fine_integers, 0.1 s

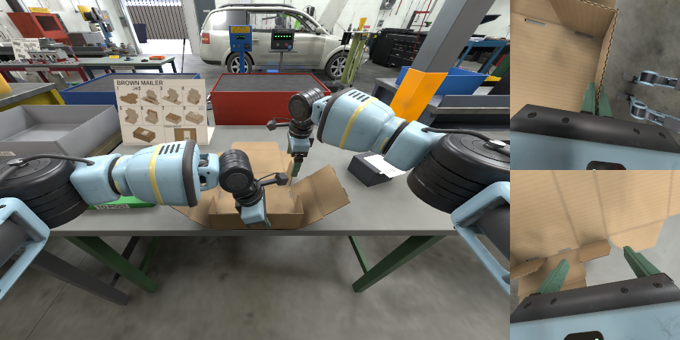R 681 -130 99, 12 1 -99, 99 -2 12, 100. L 480 -32 38, 0 -35 -94, -100 0 0, 3. Base. Head 0 41. Camera 215 0 468, 75 0 -66, 0 -100 0
68107,-13033,9855,21831,21489,1485,10025,48012,-3205,3826,20317,-20224,3684,268,0,0,0,-14,7206

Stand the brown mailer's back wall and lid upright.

68291,-13121,5953,21555,21524,1500,10025,48007,-3197,3717,20298,-20195,3600,0,7,-11,0,-12,7204
